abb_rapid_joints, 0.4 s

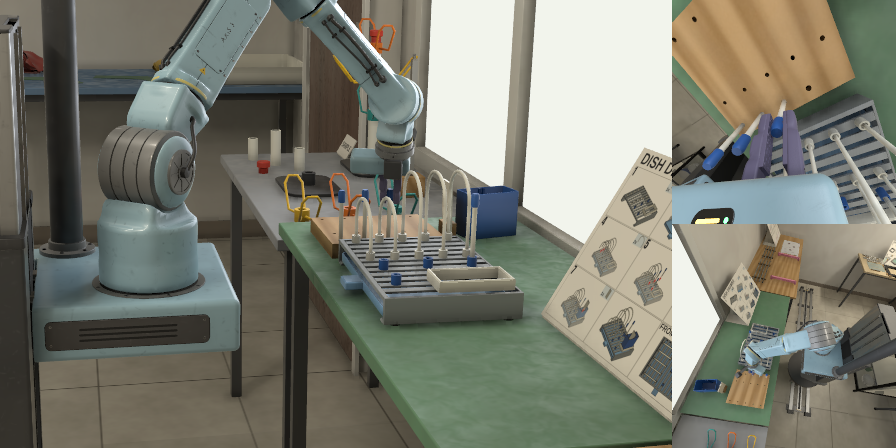R joints -52 42 -33 106 48 47 76, 520 296 81, 9 29 -95, 95 -33 -1, 11. Torso joints 480. Base. Camera -33 -1624 538, 22 94 -25, 98 -22 2
MoveAbsJ [-51.7,42.4,-33.5,105.5,48.3,46.8,76.1], vmax, fine, tool0;
g_MoveTo 11.5;
Set_torso [480.4];
Set_base [0.0,0.0,0.0];

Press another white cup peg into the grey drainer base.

MoveAbsJ [-52.4,41.1,-34.6,105.1,45.9,48.3,77.6], vmax, fine, tool0;
g_MoveTo 0.0;
Set_base [0.0,-0.1,0.0];
